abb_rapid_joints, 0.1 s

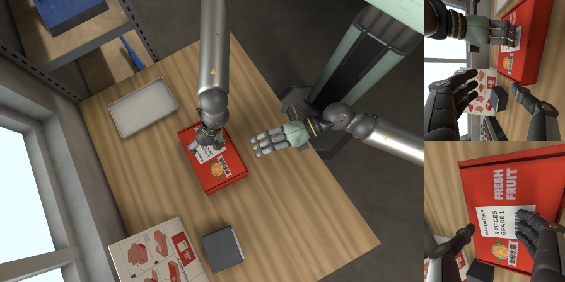R joints 83 19 -111 68 -59 -13 -25, 672 -163 890, 28 -8 -96, -92 25 -29, 76, tips 0 -44 145, 23 48 147, 0 50 146, -23 48 147. L joints 54 37 -106 115 37 -50 56, 555 -5 984, 82 -41 -40, -38 13 -92, 59, tips 0 39 144, 23 -38 146, 0 -38 146, -23 -38 146. Torso joints 837. Base. Camera 738 75 1716, -11 -27 -96, -72 68 -11
T_ROB_R: MoveAbsJ [83.4,19.4,-111.0,67.9,-59.2,-12.9,-24.9], vmax, fine, tool0;
T_ROB_R: g_MoveTo 76.1;
T_ROB_R: Set_thumb [0.0,-44.0,144.7];
T_ROB_R: Set_index [23.0,48.3,146.7];
T_ROB_R: Set_middle [0.0,49.8,146.2];
T_ROB_R: Set_ring [-23.0,47.7,146.7];
T_ROB_L: MoveAbsJ [53.9,36.8,-105.6,115.0,37.0,-49.8,56.0], vmax, fine, tool0;
T_ROB_L: g_MoveTo 59.3;
T_ROB_L: Set_thumb [0.0,39.0,144.4];
T_ROB_L: Set_index [23.0,-38.0,146.3];
T_ROB_L: Set_middle [0.0,-37.9,146.4];
T_ROB_L: Set_ring [-23.0,-37.8,146.4];
Set_torso [836.9];
Set_base [0.0,0.0,0.0];

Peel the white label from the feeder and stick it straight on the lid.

T_ROB_R: MoveAbsJ [82.7,17.1,-111.8,60.8,-57.2,-11.0,-28.9], vmax, fine, tool0;
T_ROB_R: g_MoveTo 71.2;
T_ROB_R: Set_thumb [0.0,-44.5,144.7];
T_ROB_R: Set_index [23.0,45.3,146.7];
T_ROB_R: Set_middle [0.0,43.8,147.2];
T_ROB_R: Set_ring [-23.0,44.7,146.7];
T_ROB_L: MoveAbsJ [54.0,36.8,-105.5,114.8,36.6,-49.8,56.4], vmax, fine, tool0;
T_ROB_L: g_MoveTo 60.0;
T_ROB_L: Set_thumb [0.0,39.5,144.5];
T_ROB_L: Set_index [23.0,-38.4,146.4];
T_ROB_L: Set_middle [0.0,-38.3,146.5];
T_ROB_L: Set_ring [-23.0,-37.5,146.4];
Set_base [0.3,0.0,0.0];
